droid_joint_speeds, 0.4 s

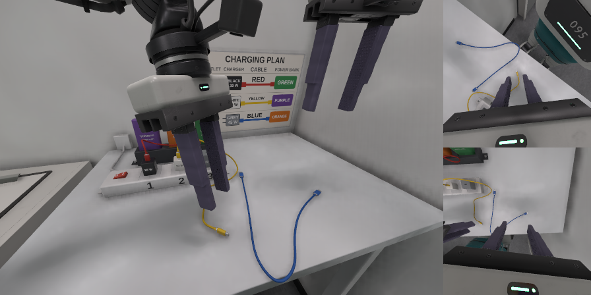R joints 151 25 -119 64 -41 115 36, 420 -209 217, 0 0 -100, 0 -100 0, 58. L joints 151 13 -119 90 -20 81 114, 341 -4 96, -12 -19 -97, -83 56 0, 33. Torso joints 112. Base. Head -3 26. Camera 162 -5 262, 90 -5 -44, -6 -100 0

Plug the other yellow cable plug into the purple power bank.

[0.00, 0.00, 0.00, 0.00, 0.00, 0.00, 0.00, 0.54, -0.03, 0.03, -0.01, 0.05, 0.00, -0.05, -0.01, 0.83, 0.000, 0.000, 0.000, 0.000, 0.00, 0.00]
